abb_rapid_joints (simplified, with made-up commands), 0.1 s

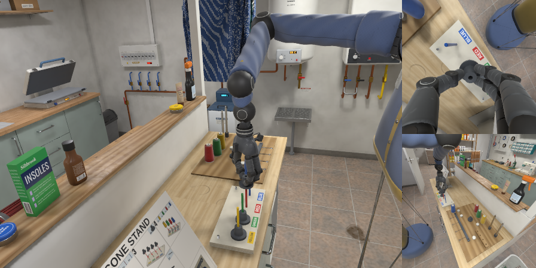R joints 97 32 -115 125 -69 -7 40, 572 -114 1021, -1 0 -100, -76 65 0, 20, tips 0 -21 177, 15 20 178, -15 21 179. Torso joints 887. Base. Camera 376 784 1600, 35 -85 -39, -94 -35 -7
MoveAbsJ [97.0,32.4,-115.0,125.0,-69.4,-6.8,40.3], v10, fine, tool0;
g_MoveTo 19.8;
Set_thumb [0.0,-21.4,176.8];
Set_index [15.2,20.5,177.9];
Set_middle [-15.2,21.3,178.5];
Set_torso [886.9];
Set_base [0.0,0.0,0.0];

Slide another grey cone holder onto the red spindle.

MoveAbsJ [94.5,31.7,-117.0,123.2,-67.4,-9.8,38.9], v200, fine, tool0;
g_MoveTo 4.4;
Set_thumb [0.0,-17.1,175.5];
Set_index [15.2,18.4,176.6];
Set_middle [-15.2,16.2,177.2];
Set_torso [885.9];
Set_base [0.0,-0.1,0.0];
